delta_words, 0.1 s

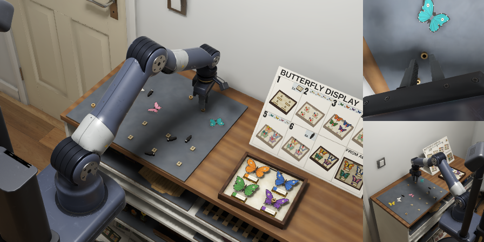R 126 1394 1437, 0 100 1, -42 1 -91, 26. Base. Camera 1443, 2 72 69, 100 -3 0

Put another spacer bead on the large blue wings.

R down 2 near 1
